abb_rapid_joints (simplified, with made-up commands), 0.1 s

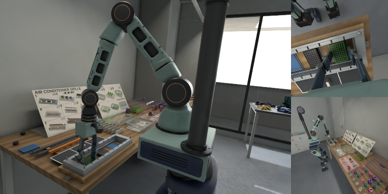R joints -7 37 15 130 -33 16 51, 366 126 794, 1 0 -100, -1 100 0, 57. Torso joints 359. Base. Camera -138 610 1211, 44 -88 -17, -88 -46 8
MoveAbsJ [-7.5,36.8,14.5,130.1,-33.2,16.1,50.9], v10, fine, tool0;
g_MoveTo 56.9;
Set_torso [358.9];
Set_base [0.0,0.0,0.0];

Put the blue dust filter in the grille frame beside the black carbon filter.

MoveAbsJ [-7.1,36.3,14.9,130.2,-33.0,16.5,50.6], v20, fine, tool0;
g_MoveTo 63.7;
Set_base [-0.1,-0.1,0.0];
